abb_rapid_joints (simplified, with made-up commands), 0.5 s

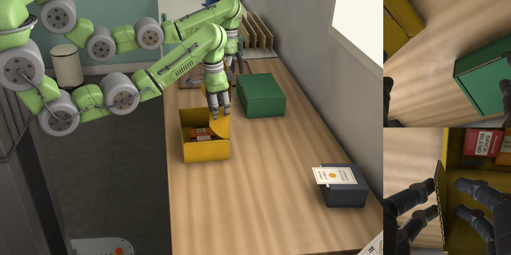R joints -22 21 62 35 119 147 42, 591 0 1055, 10 1 -99, -17 99 -1, 19, tips 18 -18 147, 18 17 147, -18 18 147, -18 -16 147. L joints 12 44 40 23 62 -140 -77, 659 289 1039, 0 -14 -99, 51 85 -13, 126, tips 18 76 145, 18 -76 146, -18 -76 146, -18 76 146. Torso joints 753. Base. Camera 483 -1092 1711, 1 84 -55, 100 -4 -3
T_ROB_R: MoveAbsJ [-22.1,21.1,61.5,35.5,118.6,146.9,42.4], v10, fine, tool0;
T_ROB_R: g_MoveTo 18.5;
T_ROB_R: Set_thumb [18.3,-17.7,147.3];
T_ROB_R: Set_index [18.4,16.8,147.0];
T_ROB_R: Set_middle [-18.4,17.8,146.6];
T_ROB_R: Set_ring [-18.4,-16.4,147.1];
T_ROB_L: MoveAbsJ [12.4,43.6,40.5,23.1,62.1,-139.5,-76.6], v10, fine, tool0;
T_ROB_L: g_MoveTo 126.1;
T_ROB_L: Set_thumb [18.2,75.6,145.1];
T_ROB_L: Set_index [18.4,-75.7,145.8];
T_ROB_L: Set_middle [-18.4,-76.0,145.7];
T_ROB_L: Set_ring [-18.4,75.7,145.6];
Set_torso [752.6];
Set_base [0.0,0.0,0.0];

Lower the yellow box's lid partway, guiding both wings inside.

T_ROB_R: MoveAbsJ [-22.8,21.7,59.6,37.4,117.3,148.4,50.3], v20, fine, tool0;
T_ROB_R: g_MoveTo 6.3;
T_ROB_R: Set_thumb [18.3,-15.8,146.3];
T_ROB_R: Set_index [18.4,5.8,147.0];
T_ROB_R: Set_middle [-18.4,8.6,146.6];
T_ROB_R: Set_ring [-18.4,-11.9,146.3];
T_ROB_L: MoveAbsJ [12.5,43.4,40.7,23.1,62.2,-139.6,-76.6], v10, fine, tool0;
T_ROB_L: Set_thumb [18.2,76.6,145.4];
T_ROB_L: Set_index [18.4,-75.1,146.1];
T_ROB_L: Set_middle [-18.4,-75.9,146.0];
T_ROB_L: Set_ring [-18.4,75.2,146.4];
